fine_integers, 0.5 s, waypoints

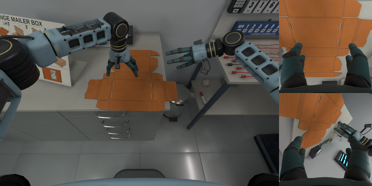R 581 -158 1056, 15 84 -52, -46 53 71, 112, tips 19 -66 131, 19 66 131, -19 66 131, -19 -66 131. L 560 77 1011, 0 0 -100, 3 100 0, 112, tips 19 66 131, 19 -66 131, -19 -66 131, -19 66 131. Base. Head 0 56. Camera 126 -1 1486, 55 0 -83, 0 -100 0
58124,-15831,105602,-4858,24176,12779,11170,1858,-6595,13111,1857,6581,13117,-1857,6585,13115,-1857,-6585,13115,55992,7686,101135,531,31379,55,11170,1855,6608,13106,1857,-6599,13109,-1857,-6597,13110,-1857,6610,13104,0,0,0,-32,9843

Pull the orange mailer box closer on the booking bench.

58188,-15795,100707,-4860,24173,12780,8599,1858,-5151,13134,1857,5197,13135,-1857,5200,13133,-1857,-5199,13134,55967,7809,96207,531,31379,41,11170,1854,6610,13104,1857,-6609,13104,-1857,-6608,13104,-1857,6613,13102,20,-2,0,-30,9843
